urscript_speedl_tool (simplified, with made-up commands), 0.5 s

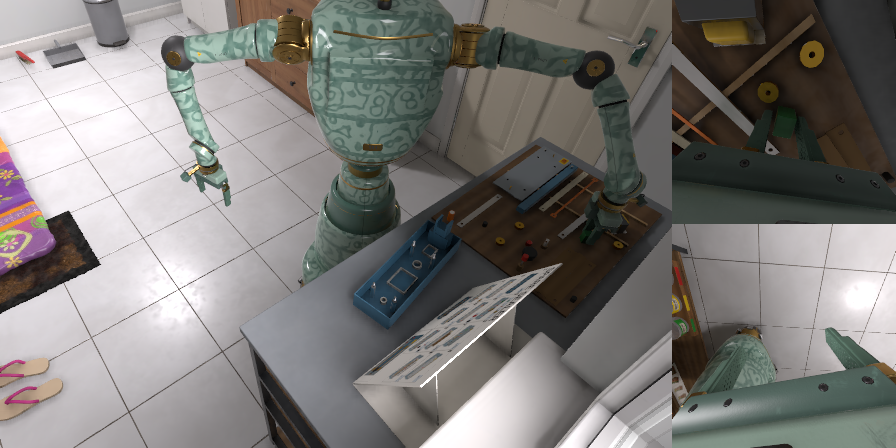R -385 1116 1155, 0 100 0, -83 0 56, 110. L 759 965 870, 0 100 0, -15 0 -99, 33. Base. Camera 1798, 2 73 68, 100 -3 0

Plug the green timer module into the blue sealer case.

right: speedl(in_tool([0.000, 0.000, 0.000, 0.00, 0.00, 0.00]), a=5)
right: rq_move(0)
left: speedl(in_tool([-0.001, 0.002, 0.000, 0.00, 0.00, 0.00]), a=5)
left: rq_move(254)
set_base([0.000, 0.000, 0.000])
